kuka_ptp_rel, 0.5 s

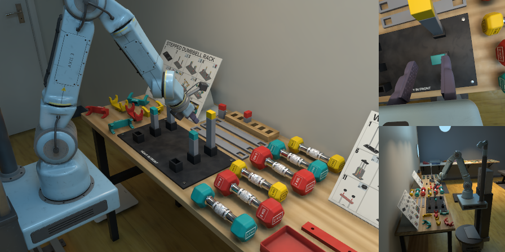R joints 20 14 2 136 115 13 43, 487 -106 187, 59 -1 -81, -1 -100 0, 39. Torso joints 510. Base. Camera -183 -962 745, 53 70 -47, 79 -61 -2

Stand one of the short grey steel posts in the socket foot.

PTP_REL {A1 12.65, A2 -0.15, A3 16.48, A4 -4.31, A5 -23.82, A6 -7.46, A7 28.43}
